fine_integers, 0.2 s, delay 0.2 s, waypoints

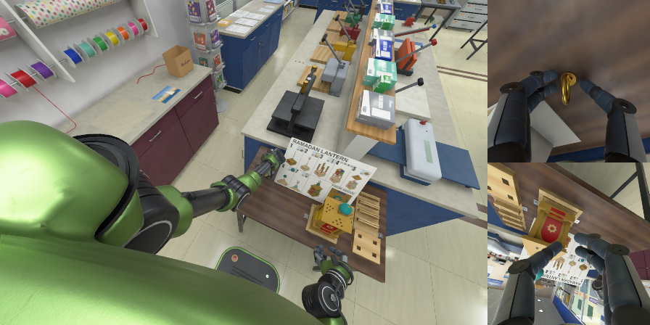R 300 -231 204, 63 6 -77, -42 86 -28, 17, tips 0 -18 146, 12 16 147, -12 17 147. L 634 126 19, -7 -8 -99, 63 77 -10, 34, tips 0 26 145, 12 -25 146, -12 -25 146. Base. Camera 95 29 934, 50 24 -83, 43 -90 0
29955,-23063,20427,-6630,23725,-1601,1738,0,-1801,14578,1151,1642,14674,-1152,1652,14688,63360,12610,1923,-10443,-29205,1452,3373,0,2596,14520,1151,-2474,14650,-1151,-2501,14641,0,0,0

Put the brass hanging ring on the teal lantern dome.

30017,-23126,20400,-6489,23812,-1555,1670,0,-1809,14574,1151,1543,14609,-1151,1662,14684,63332,12595,1780,-10452,-29176,1478,2301,0,2061,14518,1152,-1782,14651,-1152,-1847,14642,3,49,1
